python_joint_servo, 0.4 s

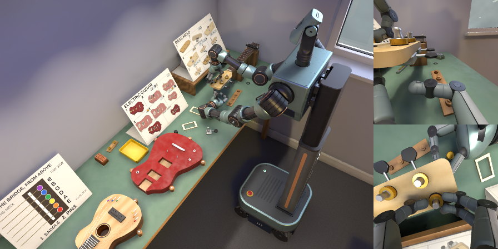R joints 42 -15 69 -12 -111 -65, 604 -116 144, -1 0 -100, 33 94 -1, 23, tips 0 -21 129, 12 18 130, -12 18 131. L joints 32 -11 32 78 -85 -30, 506 -114 81, -12 -99 -5, -99 12 -9, 57, tips 0 -28 106, 12 -103 129, -12 -100 131. Torso joints 755. Base. Camera -243 1240 1497, 43 -52 -74, -81 -59 -6
right.servo_j([0.730, -0.269, 1.197, -0.218, -1.939, -1.130])
right.gripper.move(0.023)
right.move_thumb(0.000, -0.021, 0.129)
right.move_index(0.012, 0.018, 0.130)
right.move_middle(-0.012, 0.018, 0.131)
left.servo_j([0.562, -0.199, 0.559, 1.368, -1.491, -0.525])
left.gripper.move(0.057)
left.move_thumb(0.000, -0.028, 0.106)
left.move_index(0.012, -0.103, 0.129)
left.move_middle(-0.012, -0.100, 0.131)
torso.move(0.755)
base.move(0.000, 0.000, 0.000)

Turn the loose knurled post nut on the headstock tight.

right.servo_j([0.727, -0.271, 1.202, -0.223, -1.939, -2.074])
right.gripper.move(0.026)
right.move_thumb(0.000, -0.023, 0.129)
right.move_index(0.012, 0.020, 0.130)
right.move_middle(-0.012, 0.021, 0.131)
left.servo_j([0.554, -0.199, 0.580, 1.362, -1.490, -0.533])
left.gripper.move(0.058)
left.move_index(0.012, -0.107, 0.125)
